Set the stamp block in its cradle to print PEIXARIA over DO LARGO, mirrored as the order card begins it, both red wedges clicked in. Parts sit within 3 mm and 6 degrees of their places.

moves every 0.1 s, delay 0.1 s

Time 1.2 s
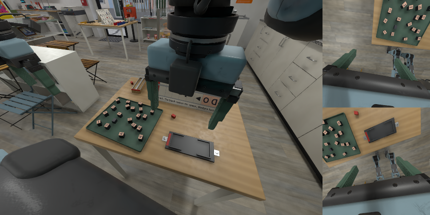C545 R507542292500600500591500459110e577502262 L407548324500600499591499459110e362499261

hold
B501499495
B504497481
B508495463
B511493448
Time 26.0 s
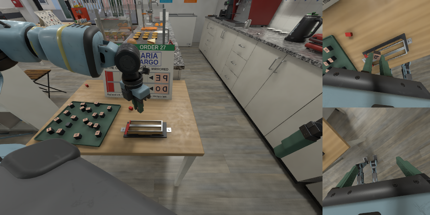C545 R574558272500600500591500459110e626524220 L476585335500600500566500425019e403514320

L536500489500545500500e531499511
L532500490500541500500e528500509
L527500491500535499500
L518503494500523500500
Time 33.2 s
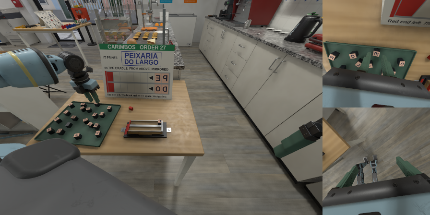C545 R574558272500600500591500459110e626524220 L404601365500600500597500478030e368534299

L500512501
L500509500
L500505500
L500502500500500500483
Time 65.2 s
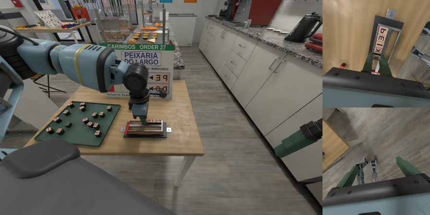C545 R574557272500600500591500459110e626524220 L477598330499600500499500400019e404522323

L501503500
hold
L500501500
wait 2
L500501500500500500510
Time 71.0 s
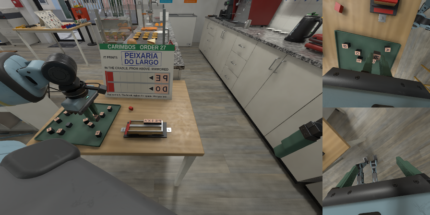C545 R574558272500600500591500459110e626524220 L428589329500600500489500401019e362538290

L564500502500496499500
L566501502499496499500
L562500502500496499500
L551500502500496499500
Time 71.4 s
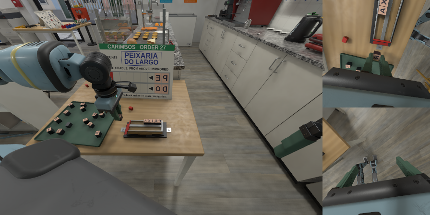C545 R574558272500600500591500459110e626524220 L454589330499600500494500400019e381524310

L539501502500497499500e535492519
L524503501500498499500
L512506501
L504510501
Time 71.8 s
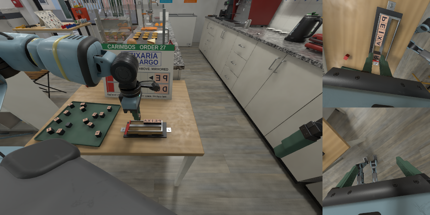C545 R574558272500600500591500459110e625524220 L471590330500600500499500400019e397519319

L500514500
L499512500
L500507500
L500503500
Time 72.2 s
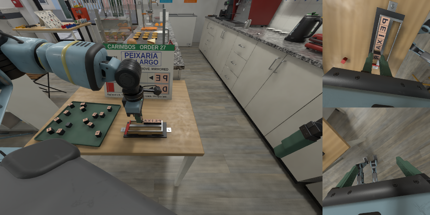C545 R574558272500600500591500459110e626524220 L472595330500600500499500400019e399521320

hold
hold
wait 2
L501502500
L501504500
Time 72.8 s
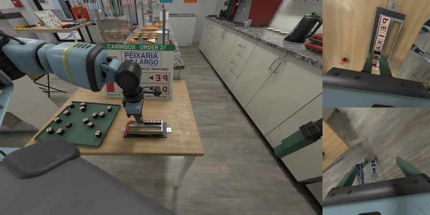C545 R574558272500600500591500459110e626524220 L472595330500600500499500400019e398521320

L501505500
L502505500
L502505500
L502505500
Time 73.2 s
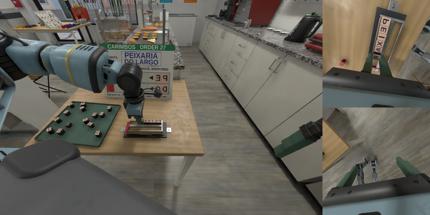C545 R574558272500600500591500459110e626524220 L473597330500600500499500400019e399522321

L501504500
hold
hold
L500500500500500500510
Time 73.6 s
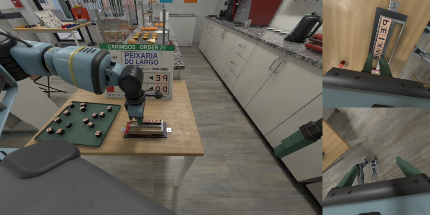C545 R574558272500600500591500459110e626524220 L473599330500600500499500400019e400522321

L500500500500500500506
hold
L500497500
L500494500
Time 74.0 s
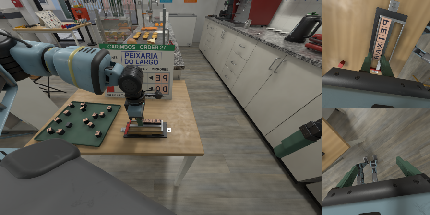C545 R574558272500600500591500459110e626524220 L473599330500600500499500400025e400522321

L500489500
L500485500
L497488500500497500500
L493494500500492500500
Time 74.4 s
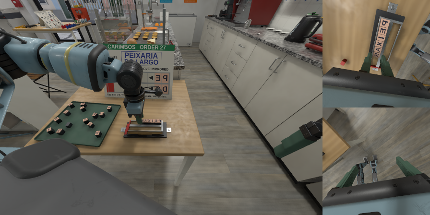C545 R574558272500600500591500459110e626524220 L473594330500600500500500400025e399520320

L484499499500483500500e483504493
L474500498500473500505e475509489
L466500497500464500500
L461500497500458500500
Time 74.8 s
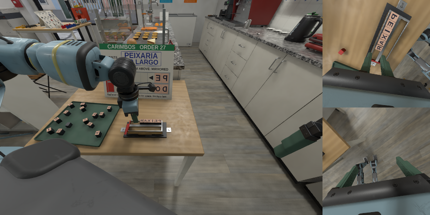C545 R574558273500600500591500459110e626524219 L465593330500600500530500405030e389522315

L459500497500455500500
L459500497500455500500
L459500497500455500500
L458500497500455500500
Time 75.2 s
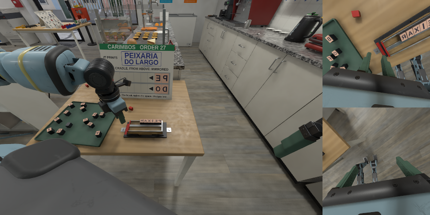C545 R574558273500600500591500459110e626524220 L447593329500600500582500443030e373528304

L458500497500455500500
L458500497500455500500
L459500497500455500500
L459500497500455500500
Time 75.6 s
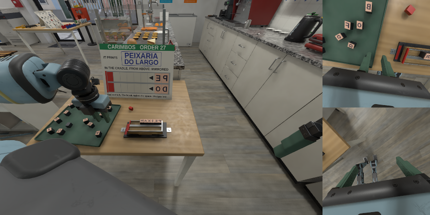C545 R574558273500600500591500459110e626524220 L432593327500600500600500497030e363536293

L459500497500455500500e482528465
L458500497500455500500e487525466
L458500497500455500500e490524467
L459500497500455500500
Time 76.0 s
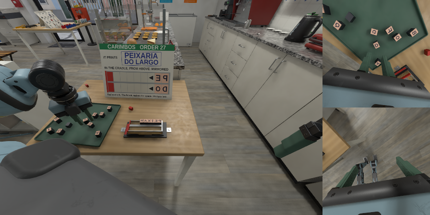C545 R574558272500600500591500459110e626524220 L412593325500600500575500567030e354552273

L459500497500455500500
L459500497500455500500e496514473
L459500497500455500500e495504473
L459501497499455500500e495497475
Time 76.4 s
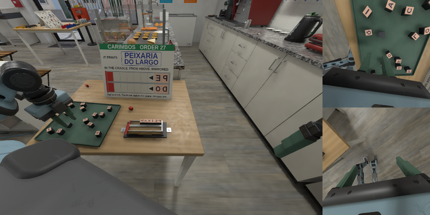C545 R574558272500600500591500459110e626524219 L394593324501600500517500599030e352558261

L460501497500456500500e496491478
L461500497500458500500e497494480
L467500498500464500500e498497484
L475501499500473500500e498494488
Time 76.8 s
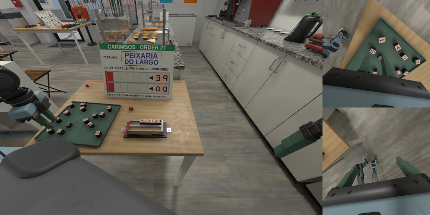C545 R574558273500600500591500459110e626524220 L377593323501600500455500589030e351556252

L485505499500484501500e498493491
L493510499500492501500
L498510500
L500507500
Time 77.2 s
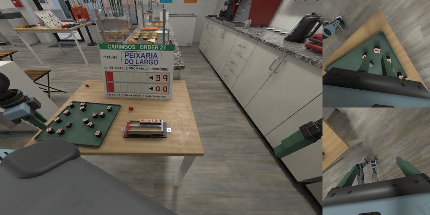C545 R574558272500600500591500459110e626524220 L371595322500600500437500578030e350554250

L500504501
L500502500
hold
hold
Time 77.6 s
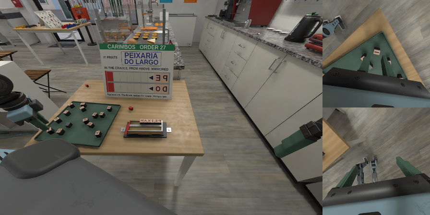C545 R574558272500600500591500459110e626524220 L371597322500600500437500577030e350554250

hold
L499505500
L499511500
L499515500
L500515500
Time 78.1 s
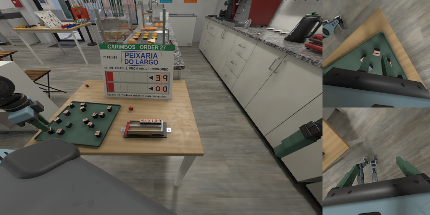C545 R574558272500600500591500459110e626524220 L371600322500600500437500577030e350555249

L500512500
L500508501
L500504501
L500502500500500500483
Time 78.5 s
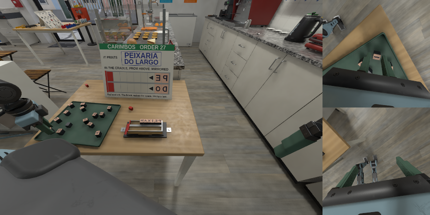C545 R574558272500600500591500459110e626524220 L371605322500600500437500577030e350555249

hold
hold
hold
L500499500
L500497500500500500493
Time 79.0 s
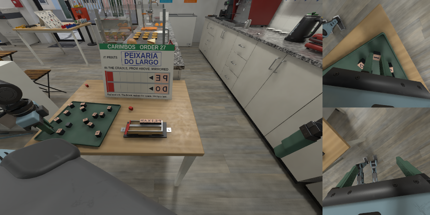C545 R574558272500600500591500459110e626524220 L371605322500600500437500577019e350555249

L500494500500500500504
L500486500
L501477500
L501471500500501500500
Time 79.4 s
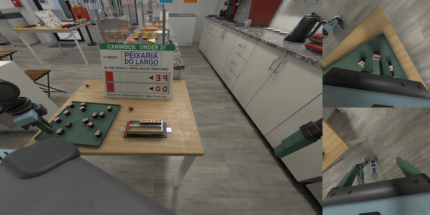C545 R574558272500600500591500459110e626524220 L371600322500600500437500577019e350555249

L502471500500503500500
L508478501500510500500e499494506
L516487501500519500500
L526494502500530500500
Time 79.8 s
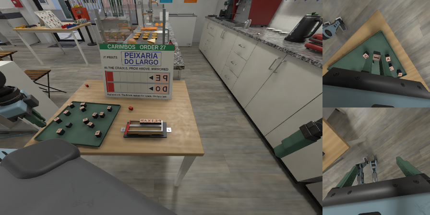C545 R574558272500600500591500459110e626524220 L373591322500600500442500582019e350554251

L534498503500538500500
L539500504499543500500
L540500503499545500500
L540500503500545500500
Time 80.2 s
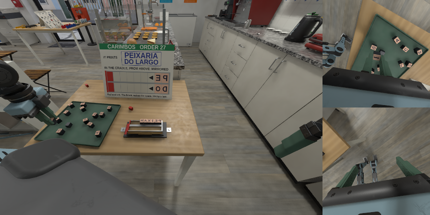C545 R574558272500600500591500459110e626524220 L386589324500600500491500600019e351552258

L540500503500545500500e503488524
L540500503500545500500
L537501503500543500500
L523500502500527500500
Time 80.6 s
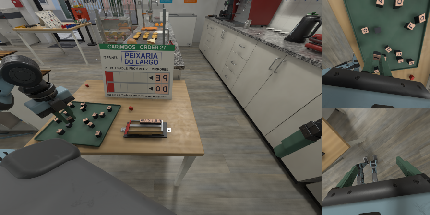C545 R574558272500600500591500459110e626524220 L403589325500600500555500583019e353548269

hold
L501500500
hold
L503500500500503500500
